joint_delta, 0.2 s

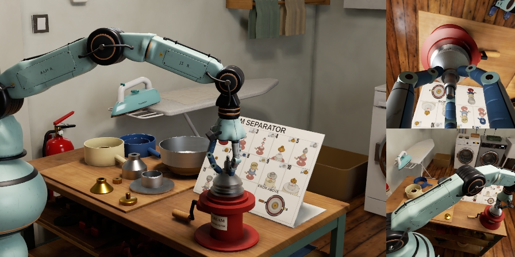R joints 55 57 51 4 71 -126, 382 -549 212, -1 1 -100, 34 94 0, 30, tips 0 -23 147, 19 10 147, -21 12 146. Torso joints 312. Base. Camera -715 -1511 721, 68 68 -26, 71 -71 0

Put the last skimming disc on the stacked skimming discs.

R500501501499498501505t500497500i503502500m497502500
